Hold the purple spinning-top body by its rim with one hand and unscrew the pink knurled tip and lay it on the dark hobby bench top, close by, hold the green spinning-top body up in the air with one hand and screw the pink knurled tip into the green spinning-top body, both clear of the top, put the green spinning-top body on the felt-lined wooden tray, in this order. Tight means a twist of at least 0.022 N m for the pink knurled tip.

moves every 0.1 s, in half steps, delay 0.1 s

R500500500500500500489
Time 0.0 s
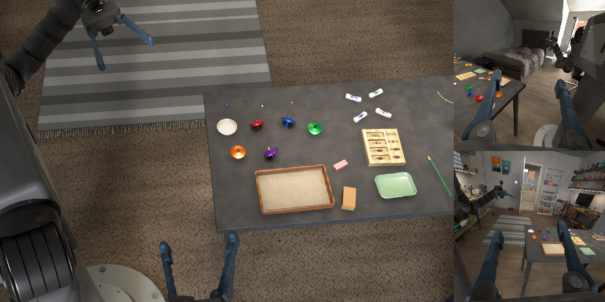C556 R491730355499507600595469503124e436787291 L441735482555507417417508446124e348775495

R512514520496498499500
R531534553489494501478
R549550581483490499500
R557558593480488499483e571484500
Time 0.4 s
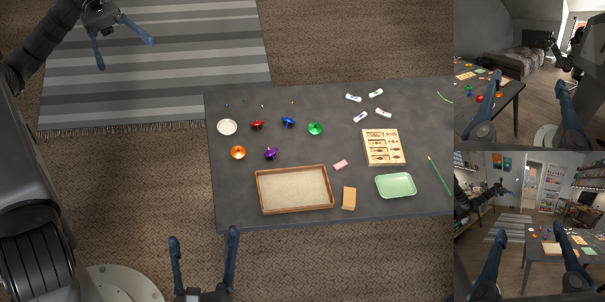C556 R495733360497511599595469506102e438787291 L441735482555507417417508446124e348775495

R559562595479488497500e577482505
R559562595477488499490e582482512
R559562595477490499500
R559562595477490499492
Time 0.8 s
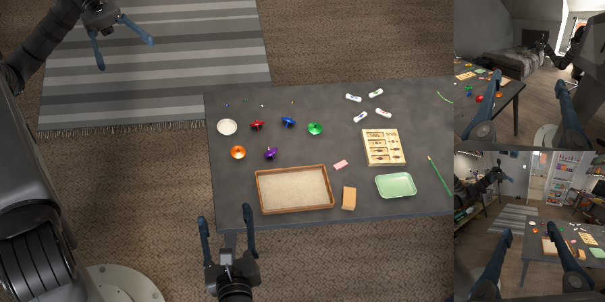C556 R505744377488523597594470518082e451784291 L441735482555507417416508446124e348775495

R559562595477490499500
R559562595477488499495e593470539
R559562595476488498500e593468551
R559562595474486496500e594464559
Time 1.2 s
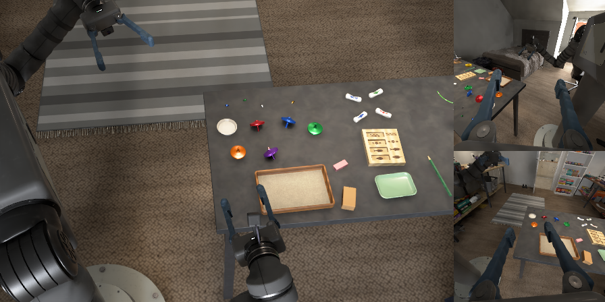C556 R515754394481535591592473530069e467779296 L441735482555507417416508446124e348775495

R560562593473486498500e595456565
R562562594471486497500e593452573
R560562593471486497500e589446584
R559560595469484497497e586440594
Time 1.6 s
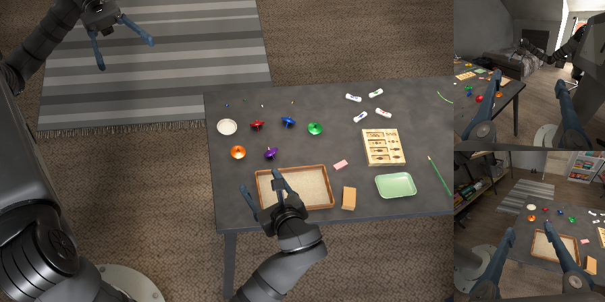C556 R525765410472550582588479543069e484772307 L441735482555507417416508446124e348775495

R559560595469484497500e582432604
R559560595469482497500e576424617
R560560593469482497500e566416629
R560560593469482497500
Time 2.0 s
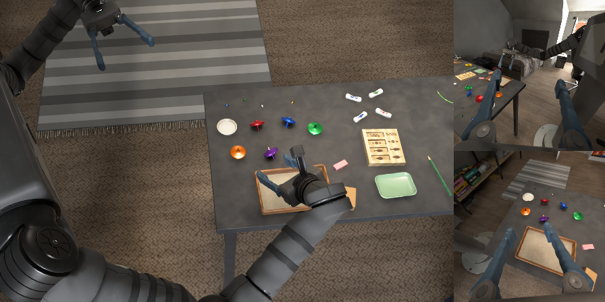C556 R536776427464564568582487556066e499760325 L441735482555507417416508446124e348775495

R553560589470484495500
R539562583475488495500
R516568577480492496500
R490580570
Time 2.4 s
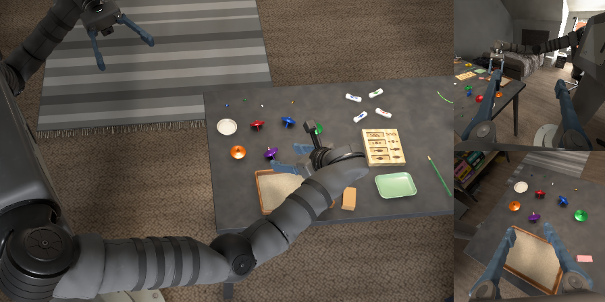C556 R544787442458574553576496565066e507743351 L441735482555507417416508446124e348775495

R475574557493498496500
R477548536
hold
R499506504
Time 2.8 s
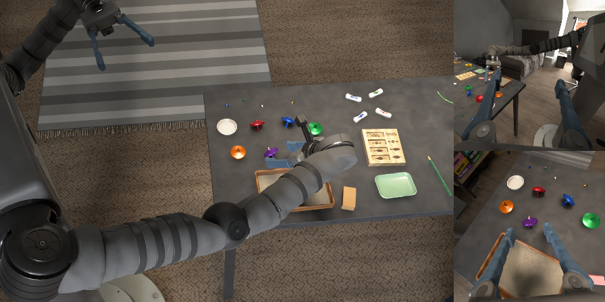C556 R541798451458576549575499566066e504739367 L441735482555507417417508446124e348775495

R502502501
hold
hold
R492516512500502500500
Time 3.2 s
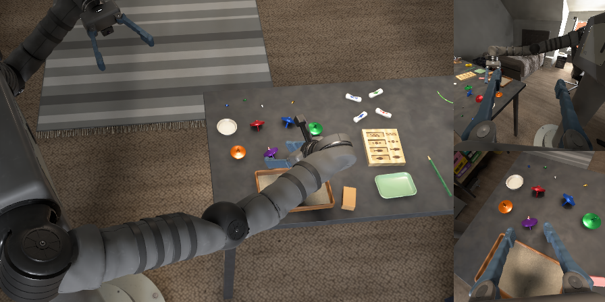C556 R541799451458577549575498566066e503739367 L441735482555507417417508446124e348775495

R486532522500504500500
R482538527
R485532524500504500500
R489526517
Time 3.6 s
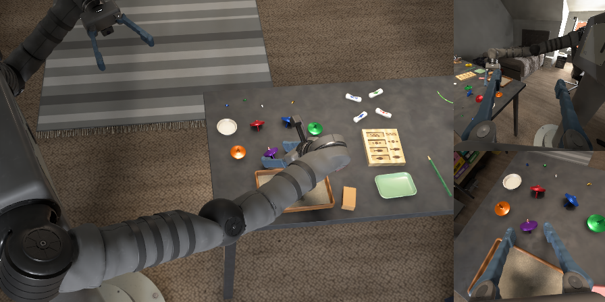C556 R538804455459577550576499565066e501741370 L441735482555507417417508446124e348775495

R490524512
R492516509
hold
hold
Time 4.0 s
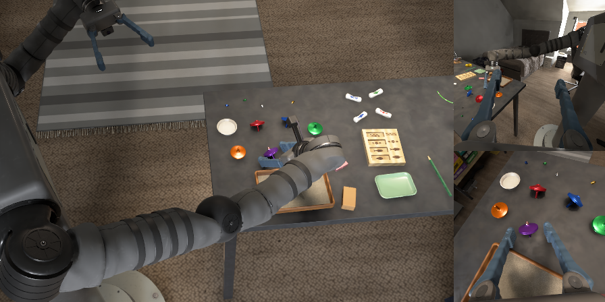C556 R537807456459577550577499564066e500741372 L441735482555507417417508446124e348775495

R497506503500500500460
R497506503500500500460
R497506503501500498460
hold
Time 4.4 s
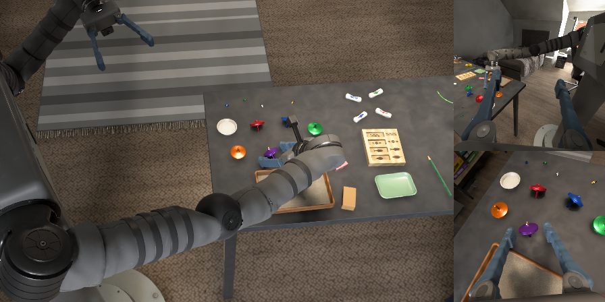C556 R537807456459577549576499565064e500741373 L441735482555507417417508446124e348775495

R502506504501500498460
R502506504503502500490
R500506503501500498490
R502506501501500498490
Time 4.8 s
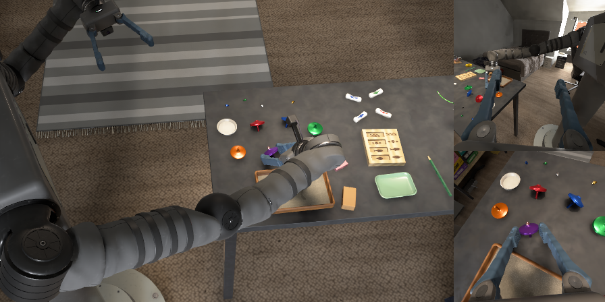C556 R537807457459577550577499564043e500741373 L441735482555507417417508446124e348775495

hold
hold
hold
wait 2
R502466501503502500500 L541506485501494498486
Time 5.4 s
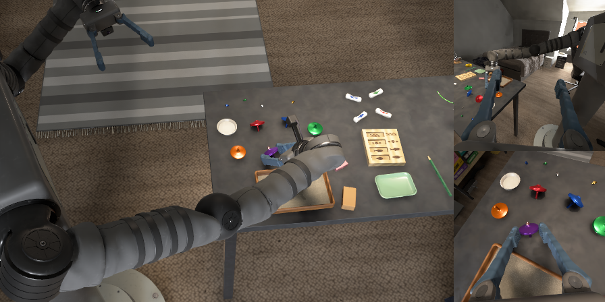C556 R537807457459577550576499564044e500741373 L441735482555507417417508446124e348775495

R500430500507504501500e513526448 L583512468503490497473
R501408496513508503500e514532434 L614516455503486497500
R498416493518510507500e508538436 L620516452503484497465
R498434493526514509500 L621516453503482497500
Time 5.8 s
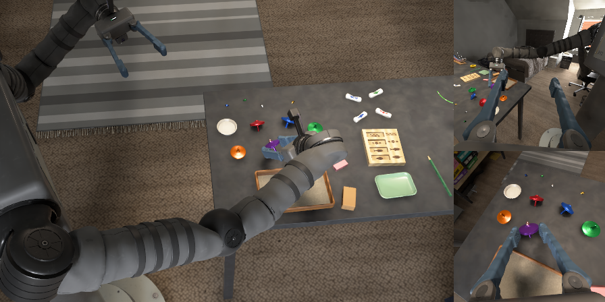C556 R537796457461574554579496562043e502744366 L455737477560507420420510441090e355778493

R498448493532518512500 L621516453503482497486e578528464
R501458490536520513500 L623516455504482495500e581526461
R501462490538522514500 L623516455504482495485
R501464490538522514500 L621516453504482495500
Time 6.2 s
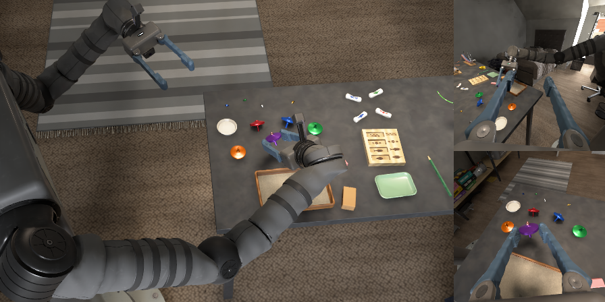C556 R537786455463560571585491552043e500754355 L476740468567507426426513434065e369783487

R502466488539524512500 L621516453503482497486
R502466488539524512500 L621516453503482497500e578514451
R502466488539524512500 L621516453503482497486e579510447
R501466490538524514500 L621518453503482497500e579508444
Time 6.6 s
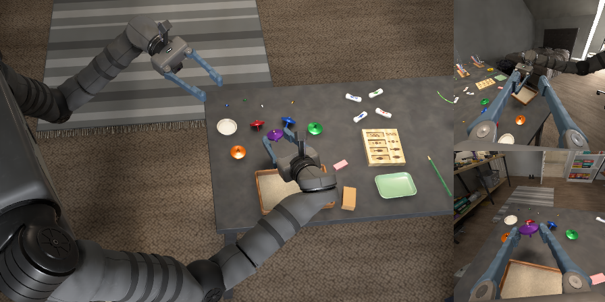C556 R537780453471539587592487537043e492767346 L497743460574507433433516428038e383785481

R502466488538522514500 L623518455503482497486e576502444
R502466488538522511500 L623518455503482497500e576498441
R503464487538524511500 L621518453503482497492e575496440
R502464486538524511500 L613524454503484497500e569492440
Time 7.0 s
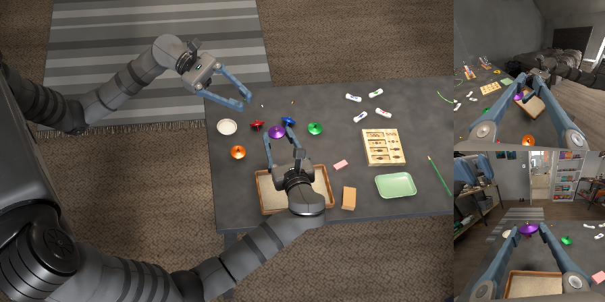C556 R537774451481516597597488521043e481777344 L519746452580506440440518422011e397786471

R502466486539524512500 L604530457503488497500e562490442
R502466486539522512500 L592540463
R503468487536522513500 L578544467
R502478491525516508500 L551534477502496501500
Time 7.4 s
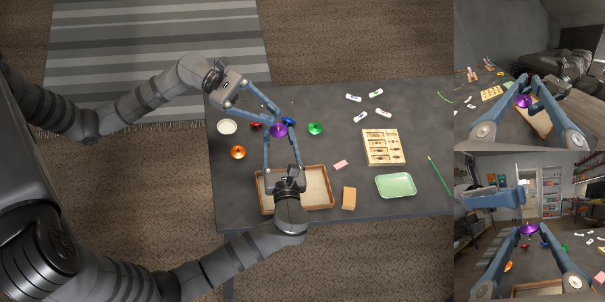C556 R538767449497490599600493502043e465787348 L538752444583505445445520419008e410783460

R501490496 L525520489
R500496500504502501500
R500498500
hold
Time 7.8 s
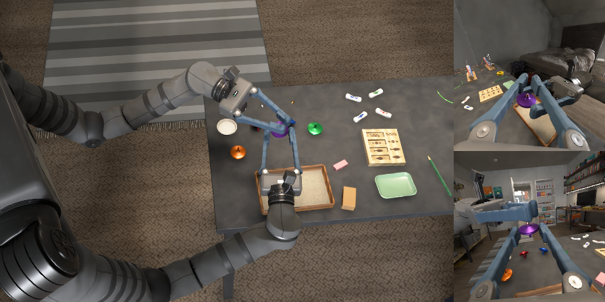C556 R538766448501484599600495499043e462788349 L541755442584505446446520418008e412783459

L500502500
L502508501
R498498499 L502518504
L500524506
R498498499 L500524506
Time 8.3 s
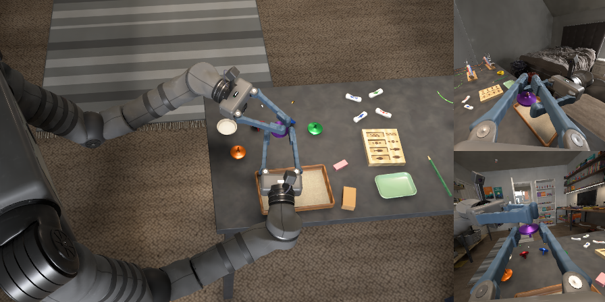C556 R538766448501484599600495499043e462788349 L542756443584506446446520418008e412783458

L500516503
L500508503
hold
L500502503500500500492
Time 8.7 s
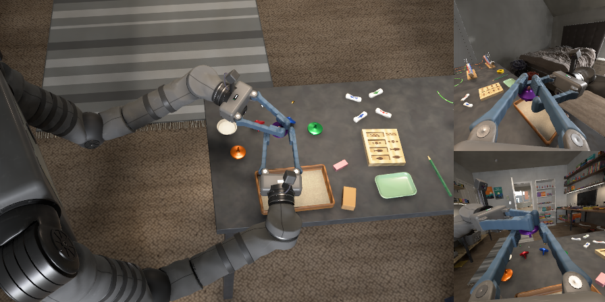C556 R538766448501484599600495499043e462788349 L542759443584506446446520418008e411784458

hold
L500500500
L500500500
hold
hold
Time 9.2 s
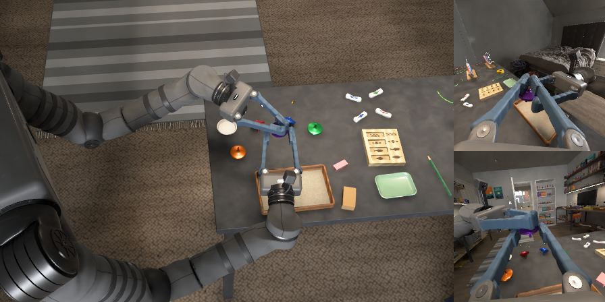C556 R538766448501484599600495499043e462788349 L542759443584505446446520418000e411784458

hold
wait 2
Re508500478
Re522498453
R500498497e534494432
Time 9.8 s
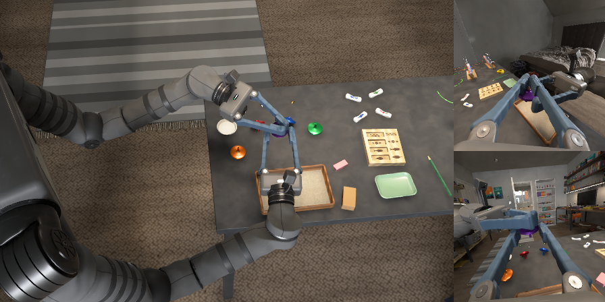C556 R538766448501484599600495499043e463788349 L542759443584505446446520418000e411784458

Re541488424
Re545482425
Re547476430
Re547472432
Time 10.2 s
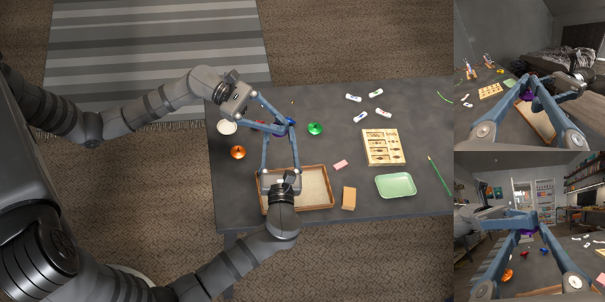C556 R538765448501484599600495499043e469786337 L542759443584505446446520418000e411783459

Re549468436
R501500498500504500500e537474447 L495504503500496500500
R501500498500510503500e513490464 L484504507500492497500
R501500498500516503500 L475504508500488497500
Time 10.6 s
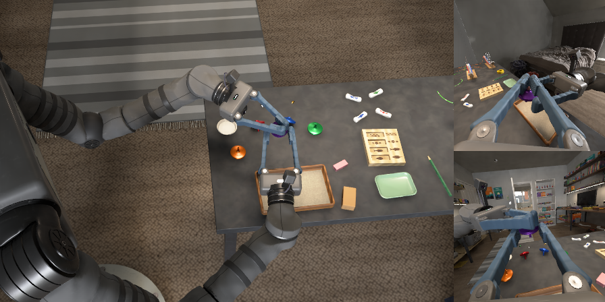C556 R538766448501484599600495498043e477781326 L542759443584505446447520418000e411784458

R505498497502520504500 L478504507500486497500
R511498493502522504500 L482506506498484499500
R512498495502524504500 L486506507497482497500
R514496496502526504500 L487506510497482497500e476518454
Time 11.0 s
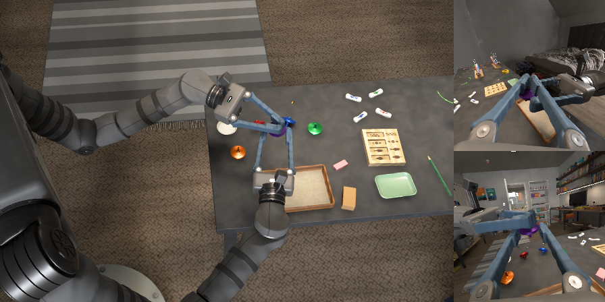C556 R536766448510484598599497489044e473783323 L539759444588503453454521414000e406787454

R514496496502530507500 L488506511497480497500
R517494496504532508500 L491504511498478499500
R516496493504532508500 L491504511498476499500
R517494496503532505500 L492504512498476499500e476512464
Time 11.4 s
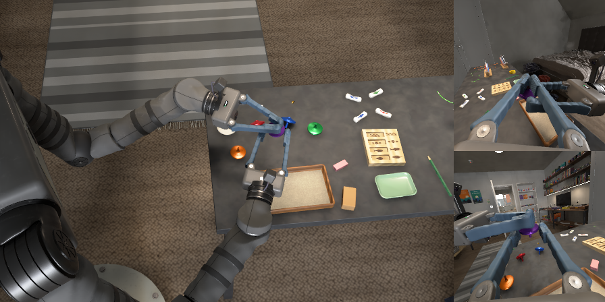C556 R536766449526484595597500474044e468786321 L539759445593500464465521409000e404789446

R514492496503532505500 L491504513498476496500e472512474
R515492495503532505500 L491504513498480496500e475510489
R516494490503534505500 L494504510e482508503
R518496489502536507500 Le487504515
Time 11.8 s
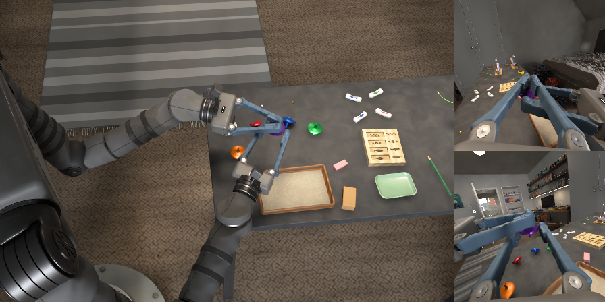C556 R536766449545484588589505455043e477780314 L539758446598497478479521404000e400791440

R516496490502536507500 L495506512
R515496492502538507500 L494504513
R513496490505538507500e457536545 L496504515
R512496489503532505500e455536543 L501504508
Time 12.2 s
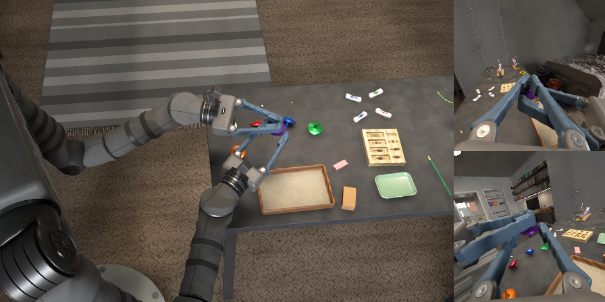C556 R537766449560485578580508440044e477780317 L539758446598497479480520404000e400791441

R512496489503522503500e470524527 L512502495
Re487510510 L519502487502498501510
L515502492502500501500
R498498493500494500500 L505500491500504503500
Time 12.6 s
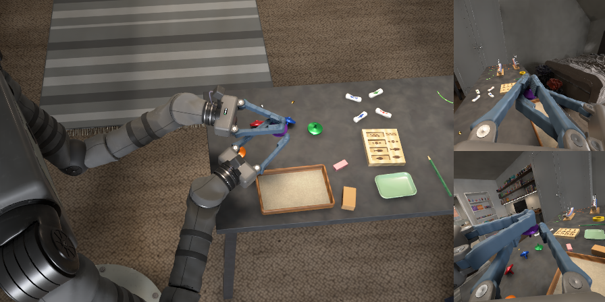C556 R538766448571486569570511430043e471784323 L541758446598497479480520404000e402790440

R495498488497480497500 L497500485499512504508
R493500481495466496500 L494498476499520507500
R491500477495458496500 L492496472498524509500
R491500477495454496500 L492496472496526507500
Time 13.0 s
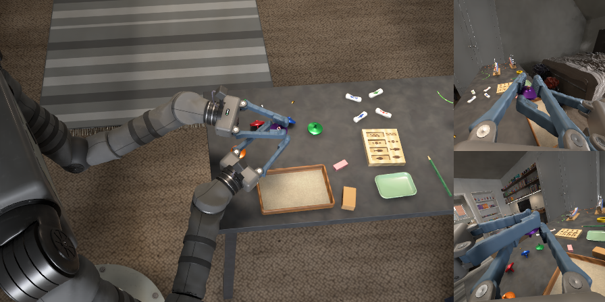C556 R538765446565486575576509436043e475781317 L541758443596499474474520405016e403790444

R489500475494454495500 L491496471496528507500
R489502475494454495500 L489498472496528507500
R489504475493456496500 L489496472496526507500
R492506472493456496500 L489496472498526509500
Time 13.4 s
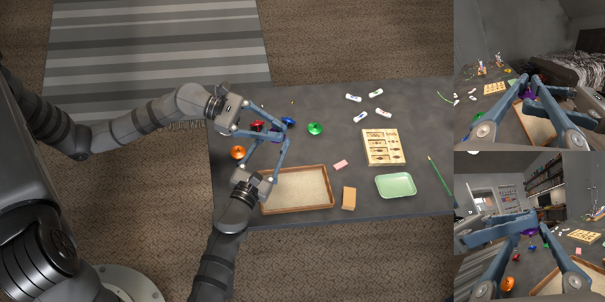C556 R536765442538487592592505462043e474779307 L539758438590504457457516411006e405787454

R492504472493456496500 L491496471499526507500
R489500472495456496500 L489498472498528509500
R488498471497456497500 L487500468496534507500
R486498470496456499500 L486504470495538509500
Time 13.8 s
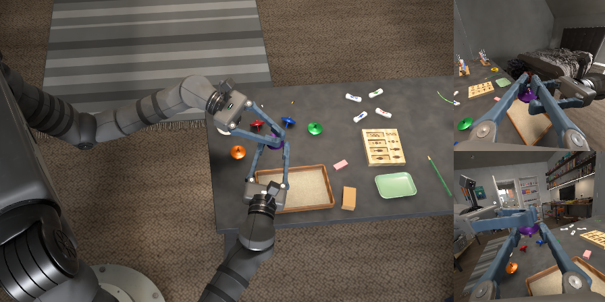C556 R534766438516490598599502484043e473780307 L538757433583507445444513418006e407785460

R486498470496456499500 L486504470494540508500e536468535
R487498468496456499500 L485504469495540509500
R487500468496456499500 L485502469495540509500
R487500468494456500500 L485502469495540509500
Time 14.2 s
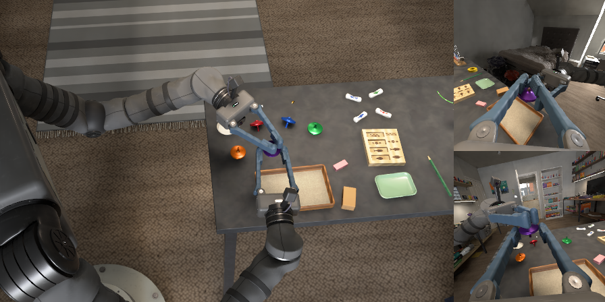C556 R532766432490493599599501510043e481774307 L535758428568508427426507433006e413780466

R489500470494456500500 L486504470495540509500
R491498474497462500500 L488502474495534506500
R494498482 L492500485
R496498492 L495500493499510502500
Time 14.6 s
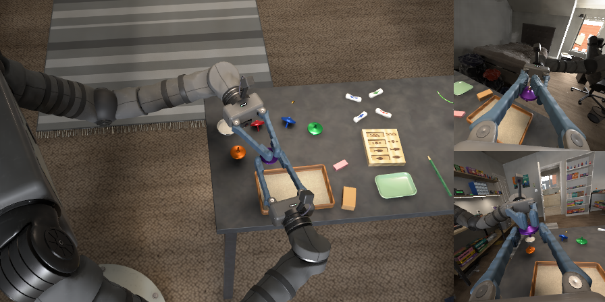C556 R530766427465495594594502535043e490766310 L533758422548509413413501451006e421772471

hold
hold
hold
L503500505
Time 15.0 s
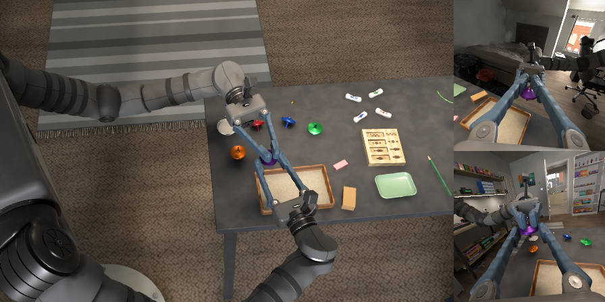C556 R530766426461495592592502539043e492765311 L532758422545508411411500455006e422771472

L511498509
L518500500
L526502488
R494500500500498500500 L528502479
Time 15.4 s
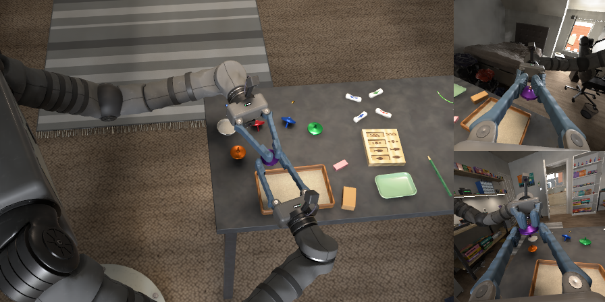C556 R531765426462495592592502538043e492765311 L534758421544508411410500456008e423770472

L522502477
L494502476
L465500476e468534488
L458500491
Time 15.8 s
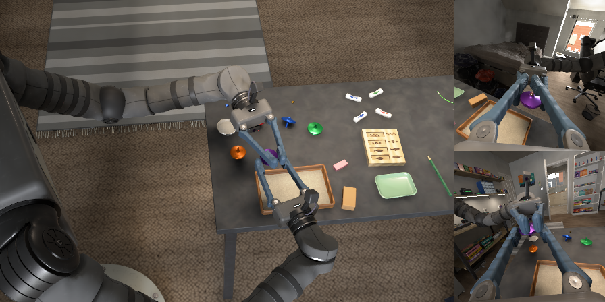C556 R530765426461495592592502539043e492765311 L535759417545509411411500455006e425769469

L471496515
L485498530500500500500
L490498533
L505498528
